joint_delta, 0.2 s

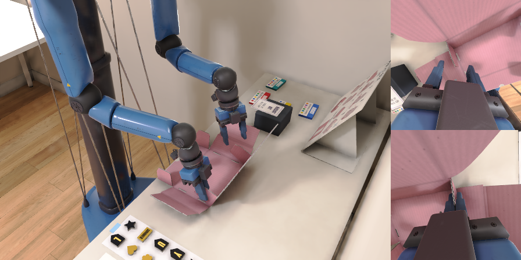R joints -15 -1 87 -6 -66 17, 490 -127 43, 35 0 -94, 0 -100 0, 6. L joints -18 -2 101 -3 -84 -19, 465 99 109, 26 -3 -97, -59 -80 -13, 56. Torso joints 811. Base. Camera 893 -769 937, -43 64 -64, 83 56 0

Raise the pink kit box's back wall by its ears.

R482448515456620543494 L512539475526401308500 B500500500
